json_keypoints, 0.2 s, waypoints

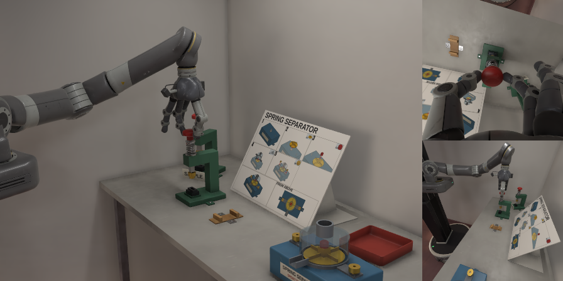R 676 -136 1061, 0 0 -100, 14 99 0, 43, tips 0 -35 176, 30 94 176, 0 31 178, -30 95 176. Base. Camera -626 -1369 1528, 72 64 -27, 65 -76 -3
{"arm": {"points": [675.7, -135.7, 1180.7, 671.5, -167.2, 1060.9, 680.4, -105.3, 1060.6], "thumb": [0.0, -34.5, 175.9], "index": [30.3, 94.5, 176.0], "middle": [0.0, 31.3, 178.0], "ring": [-30.3, 95.3, 176.2]}, "base": [0.0, 0.0, 0.000]}

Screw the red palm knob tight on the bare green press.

{"arm": {"points": [675.8, -135.7, 1179.5, 674.0, -168.9, 1059.7, 678.1, -103.6, 1059.4], "thumb": [0.0, -36.6, 175.9], "index": [30.3, 96.1, 176.0], "middle": [0.0, 33.3, 178.0], "ring": [-30.3, 94.9, 176.3]}, "base": [-0.1, 0.0, 0.000]}
